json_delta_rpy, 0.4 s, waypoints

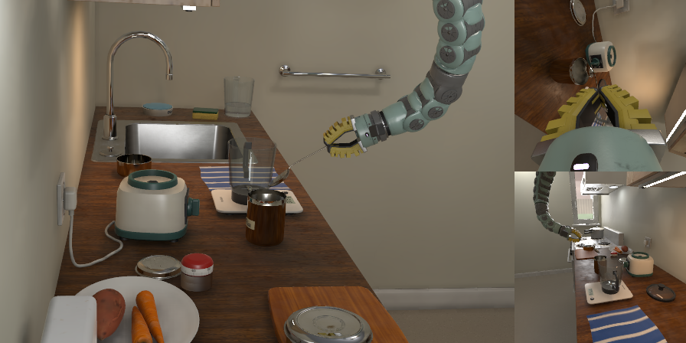R 299 -97 1151, 51 -75 -43, 23 -36 90, 0. Camera 1712 709 1563, -78 -55 -29, -59 81 6

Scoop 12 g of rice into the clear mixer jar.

{"arm": {"position": {"x": -2.3, "y": -17.0, "z": -11.1}}}
